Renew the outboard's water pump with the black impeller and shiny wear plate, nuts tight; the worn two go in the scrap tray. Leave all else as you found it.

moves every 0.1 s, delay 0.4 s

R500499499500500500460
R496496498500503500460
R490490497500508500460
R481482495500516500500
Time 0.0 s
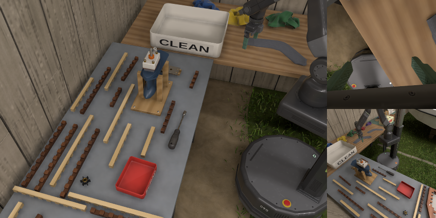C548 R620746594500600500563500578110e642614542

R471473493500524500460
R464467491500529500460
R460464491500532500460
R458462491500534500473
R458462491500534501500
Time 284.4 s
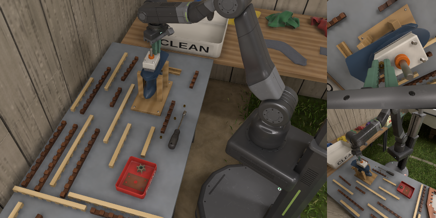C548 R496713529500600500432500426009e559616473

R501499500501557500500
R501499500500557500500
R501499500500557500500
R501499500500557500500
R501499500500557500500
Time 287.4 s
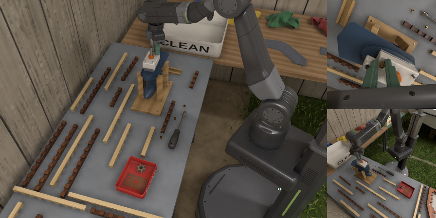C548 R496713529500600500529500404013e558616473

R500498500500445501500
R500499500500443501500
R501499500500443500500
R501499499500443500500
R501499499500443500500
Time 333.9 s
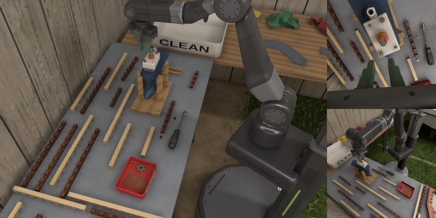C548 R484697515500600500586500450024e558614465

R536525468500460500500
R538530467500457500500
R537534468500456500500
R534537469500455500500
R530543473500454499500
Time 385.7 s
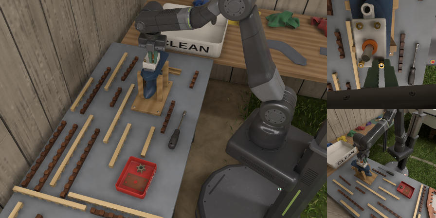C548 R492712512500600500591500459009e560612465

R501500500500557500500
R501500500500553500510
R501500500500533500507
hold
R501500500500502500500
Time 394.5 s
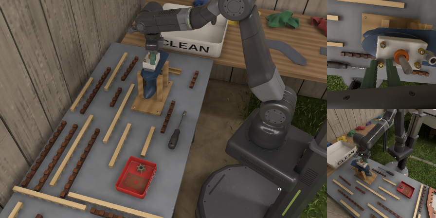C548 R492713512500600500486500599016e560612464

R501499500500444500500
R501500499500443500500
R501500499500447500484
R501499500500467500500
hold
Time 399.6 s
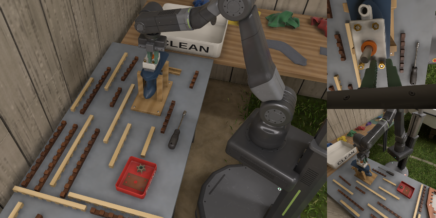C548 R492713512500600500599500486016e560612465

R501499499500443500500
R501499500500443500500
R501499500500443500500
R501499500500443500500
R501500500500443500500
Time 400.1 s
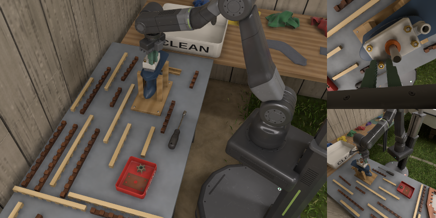C548 R492713512500600500549500587016e560612464

R501500500500443500500
R501499499500444500500
R501499499500444500500
R501499500500443500500
R501499500500443500500
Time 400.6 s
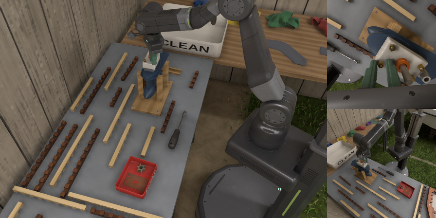C548 R492713512500600500454500589016e560612465

R501499500500447501484
R501499499500467501500
R502499500500489500500
hold
hold
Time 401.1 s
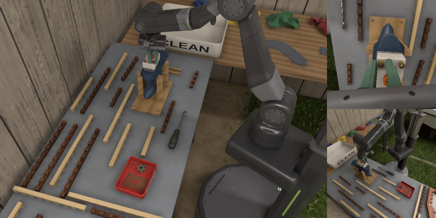C548 R492713512500600500400500491016e560613465

hold
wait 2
R501500500500524500500
R501500500501548500500
R501500500501556500500
R501500500500557500500
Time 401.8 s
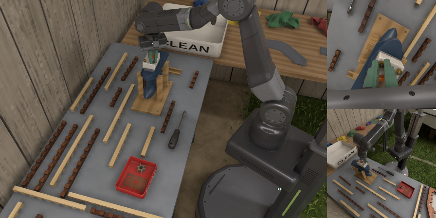C548 R492713512500600500404500472009e560612465

R501500500500557500500
R501500500500557500500
R501500500500557500500
R501500500500557500500
R501500500500557500500
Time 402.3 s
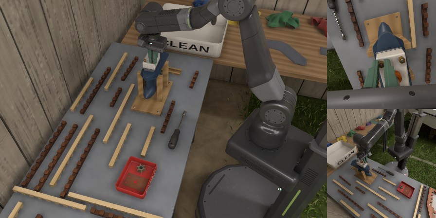C548 R492713512500600500413500550009e560612465

R501500500500556500500
R501500500500556500500
R501500501500557500500
R501500501500557500500
R501500501500557500500
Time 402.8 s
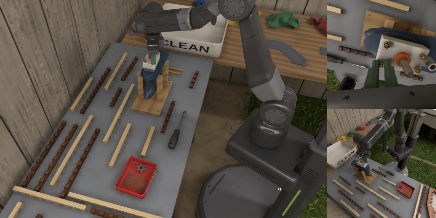C548 R493713512500600500515500599009e560612465

R501500501500557500500
R501500501500557500500
R501500501500557500500
R501500501501557499500
R501500501500557499500
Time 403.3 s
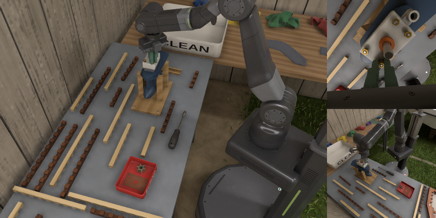C548 R492713512500600499594500533009e560612465

R501500501500557500500
R501500501501557500500
R501500501501556500500
R501500501501556500500
R501500501500553500510
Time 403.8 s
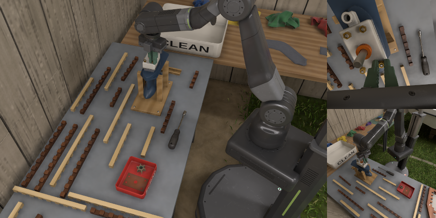C548 R492713512500600499572499431009e560613465

R502500500500533500507
R502500500501511500500
hold
hold
R501499500
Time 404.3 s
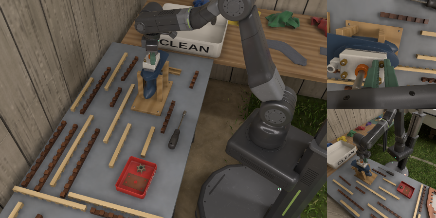C548 R492713512500600499486499401009e560613465

R501498500500496500500
R501499500500476500500
R501499499500454500500
R501499499500445500500
R501499500500444500500
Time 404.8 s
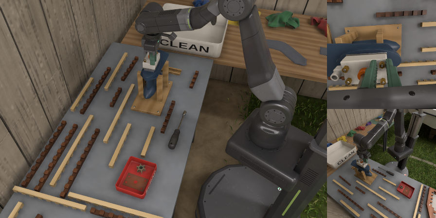C548 R493713512500600500476500403016e560612465

R501500500500443500500
R501500500500443500500
R501499499500443500500
R501499499500443500500
R501499500499443500500
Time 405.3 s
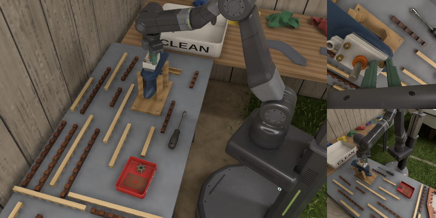C548 R492713512500600500553500415016e560612464

R501499500499443500500
R501500500500443500500
R501499500500444500500
R501499500500444500500
R501499500500443500500
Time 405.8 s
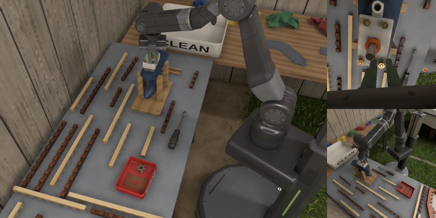C548 R492713512500600500600500508016e560612465

R501499499500443500500
R501500499500443500500
R501500500500443501500
R501499500500443501500
R501499500500443500500
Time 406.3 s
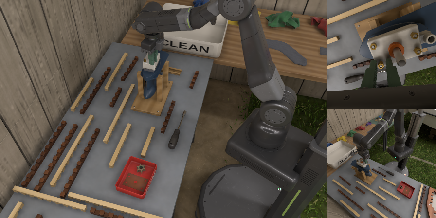C548 R492713512500600500539500592016e560613465

R501499499500443500500
R501499500500443500500
R501499500500443500500
R501500500500444500500
R501500499500448500484
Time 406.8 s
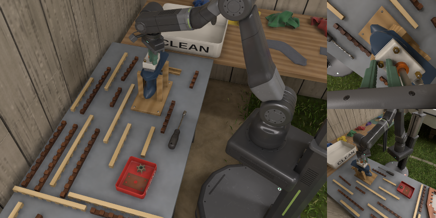C548 R492713512500600500428500570016e560613465

R501499499500467501500
hold
hold
R501500500500500500500
hold
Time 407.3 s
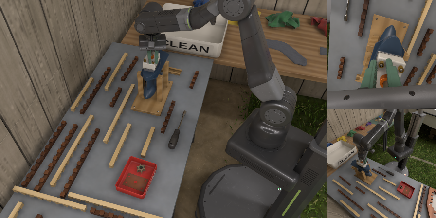C548 R492713512500600500403500476016e560612465

hold
hold
R501500500500524500500
R501500500500547500500
R501500500500554500500
R501500500500555500500
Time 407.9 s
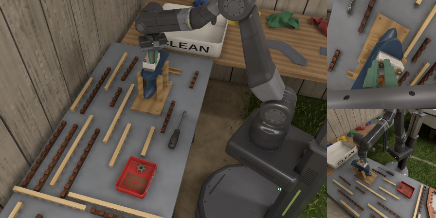C548 R492713512500600500404500472009e560612465

R501500500500556500500
R501500500500556500500
R501500500500555500500
R501500500500555500500
R501500500500555500500
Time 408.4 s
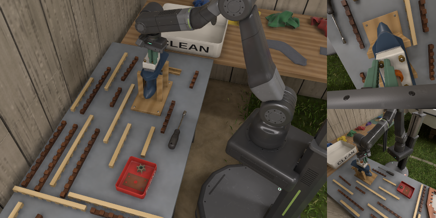C548 R492713512500600500424500565009e560612465

R501500500500555500500
R501500500500556500500
R501500500500556500500
R501500501500555500500
R501500501500555500500
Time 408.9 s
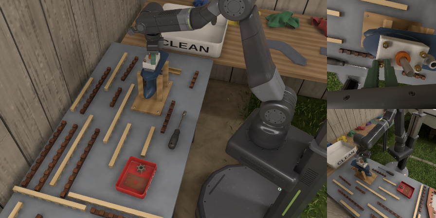C548 R493713512500600500509500600009e560612464

R501500501500555500500
R501500501500555500500
R501500501500556500500
R501500501500554500500
R501500501500543500500
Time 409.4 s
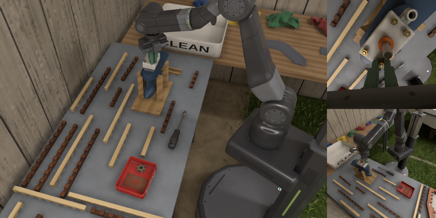C548 R492713512500600500595500530009e560612464

R501500501500533500500
R501500501501529500500
R501500501501526500500
R501500500500516500500
hold
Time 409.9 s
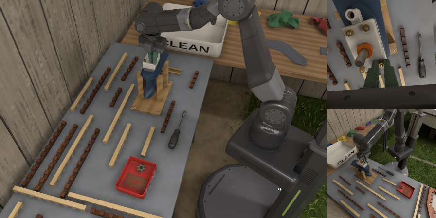C548 R492713512500600499584500446009e560613465

hold
R501500500500501500510
R501499500500501500506
hold
hold
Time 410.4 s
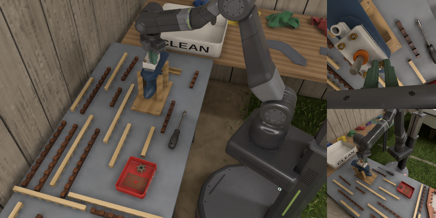C548 R493713512500600500569500427010e560613465

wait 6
R501500499
hold
hold
hold
R501496500
R501493500
R501488500
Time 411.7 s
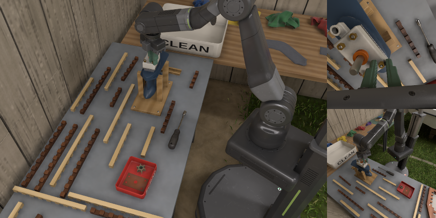C548 R493713512500600500568500427016e560613465

R501484499501500500540
R501478500502498499540
R502473500503496497540
R502472500503496496540
R503475497503497496540
R506487490504497497500
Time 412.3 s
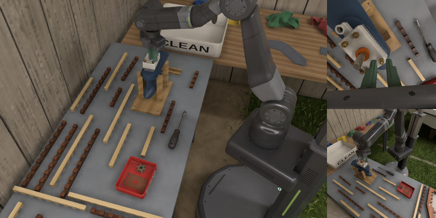C548 R493707512501600501568500427016e562611463

R510501480504496497500
R514515468506494495500
R517525460507493494500
R519530456508492493500
R520532456509492493500
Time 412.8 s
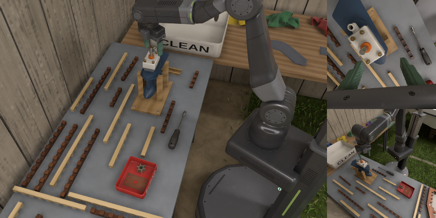C548 R494697509507599508573500432068e566608458

R519533456509492494500
R519534457509492494500
R518538460509492494500
R516542463509492494500
R515545466509492495500
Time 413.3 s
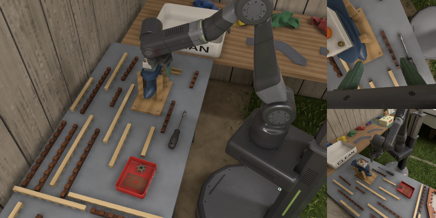C548 R503710489516596522581500442068e568606449

R514546468509492495500
R513546469509492495500
R512544471509493496500
R511537476507494497500
R509529482505495498500
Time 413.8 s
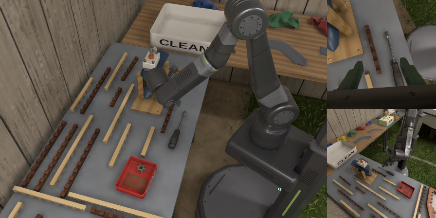C548 R513735466521587545590500457068e555613432

R505520489504496499500
R503513495
R502506499
R501501501500500500500
hold
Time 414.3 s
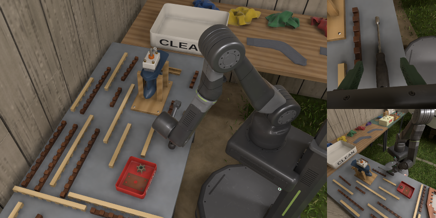C548 R518756452520578560595500468068e541627416

R500499500
R500500500
R500505500
R500510500
R500515499
R500518499
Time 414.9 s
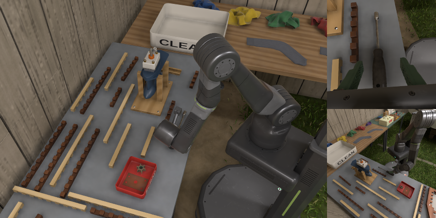C548 R518758452520577561595500469068e540628415

R500520499
R500519500
R501515500
R501511500
R500507500
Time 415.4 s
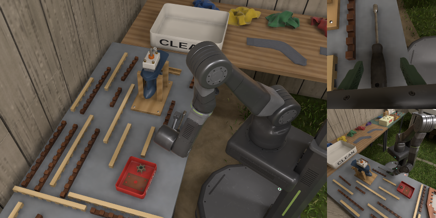C548 R518767451520577561595500469068e534635412

R501504501
R501502501
hold
hold
hold
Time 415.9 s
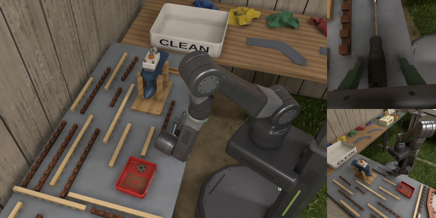C548 R518773451520577561595500469068e530640411

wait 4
R500500501500501500460
R500500501500501500460
R501499501500500500460
hold
R501499500500500500460
R501500500500500500468
hold
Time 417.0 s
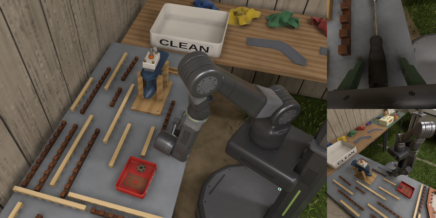C548 R518773451520577561595500468068e530640411

hold
hold
hold
hold
hold
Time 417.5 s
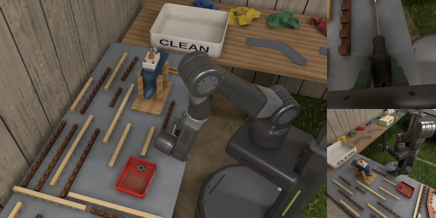C548 R518773451520577561595500469032e530640412

R501498500
R501496500
R501493501
R501490501
R501485501
R501479500
R501472500
R500463500500500500500
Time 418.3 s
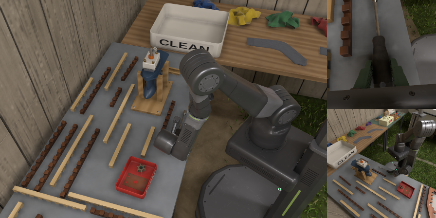C548 R518771451520577560595500469032e531639412

R500452500499500500500
R500443501499500501500
R497443503499501501500
R493446504497501501500
R488445507491502502500
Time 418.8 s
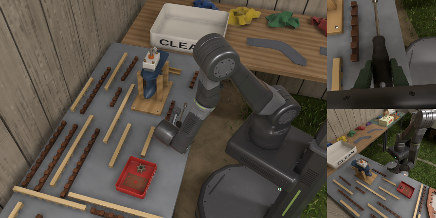C548 R518752451520578560595500469032e544624417

R485442511485503505500
R482442516482504507500
R481443519482504507500
R480445521482504507500
R481447523482504508500
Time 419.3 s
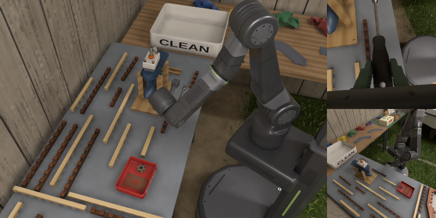C548 R513721454517587547594499466032e568606430

R482449525482504509500
R483451527482504509500
R483453531482504509500
R483454534481504509500
R482455538480505510500
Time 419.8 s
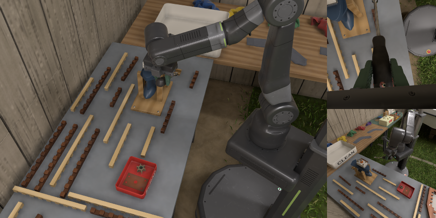C548 R502691466506599511591499459032e583601442

R482456542479505512500
R483460545478505512500
R484463547478505513500
R485467547479505514500
R488471545480505513500
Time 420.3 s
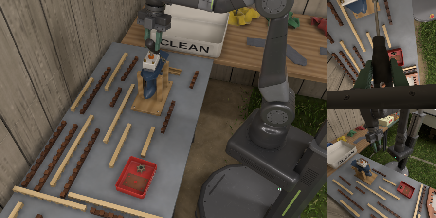C548 R491665485486595473587499451032e579603454

R492478537484504511500
R495486526488503508500
R497493512493502505500
hold
hold
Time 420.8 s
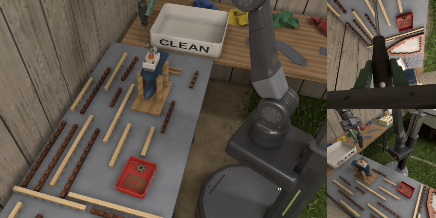C548 R484649509464574444583498445032e571609472

R501499498
hold
hold
hold
R501499498
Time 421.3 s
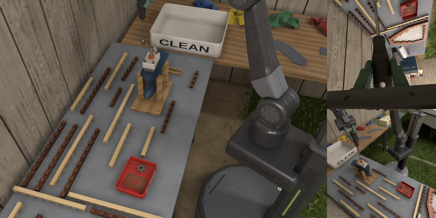C548 R482647514458567438582499443032e569613479

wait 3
R503505498501500501500
R507512495502500503500
R511520492503500505500
R514526491505501507500
R514529491505501507500
